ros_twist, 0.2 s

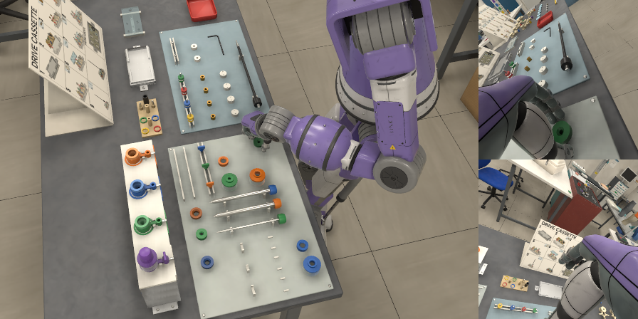R 355 3 479, 0 0 -100, 100 0 0, 96, tips 15 -12 123, 21 106 124, 4 106 125, -13 107 122. L 229 95 15, 0 0 -100, -57 82 0, 39, tips 15 -20 125, 24 -73 125, 7 -74 125, -10 -40 66. Base. Camera 191 944 1141, 6 -57 -82, -99 -11 0

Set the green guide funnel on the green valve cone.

right_twist: {linear: {x: 0.000, y: 0.000, z: 0.000}, angular: {x: 0.00, y: 0.00, z: 0.00}}
right_gripper: {position: 0.096}
right_thumb: {thumb_x: 0.000, thumb_y: 0.000, thumb_z: 0.000}
right_index: {index_x: 0.000, index_y: 0.000, index_z: 0.000}
right_middle: {middle_x: 0.000, middle_y: 0.000, middle_z: 0.000}
right_ring: {ring_x: 0.000, ring_y: 0.000, ring_z: 0.000}
left_twist: {linear: {x: 0.000, y: 0.000, z: 0.000}, angular: {x: 0.00, y: 0.00, z: 0.00}}
left_gripper: {position: 0.028}
left_thumb: {thumb_x: 0.000, thumb_y: -0.015, thumb_z: 0.000}
left_index: {index_x: 0.000, index_y: 0.010, index_z: 0.000}
left_middle: {middle_x: 0.000, middle_y: 0.014, middle_z: 0.000}
left_ring: {ring_x: 0.000, ring_y: 0.000, ring_z: 0.000}
cmd_vel: {linear: {x: 0.000, y: 0.000}, angular: {z: 0.00}}
